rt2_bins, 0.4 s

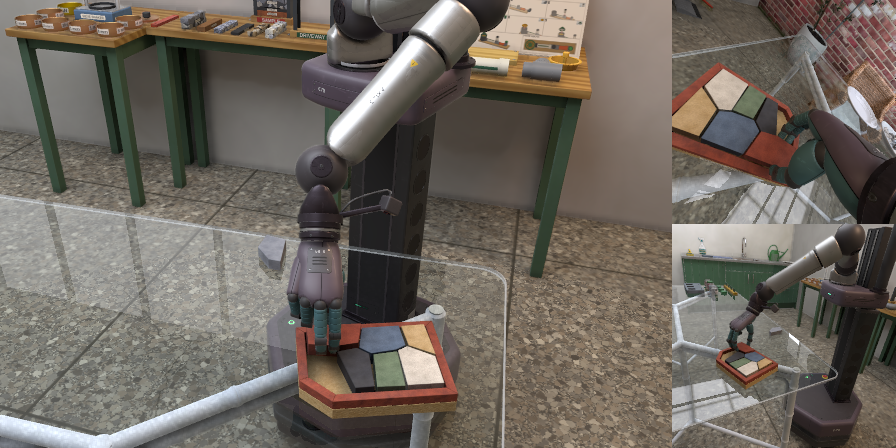R 570 281 55, 0 0 -100, 83 55 0, 41, tips 15 18 124, 23 74 125, 7 73 125, -10 43 56, -22 41 51. Base. Camera 1150 682 659, -71 -48 -51, -57 82 2

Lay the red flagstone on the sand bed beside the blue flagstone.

0 128 128 127 128 128 128 127 127 110 130 129 138 129 128 138 130 128 128 128 128 128 128 128 128 128
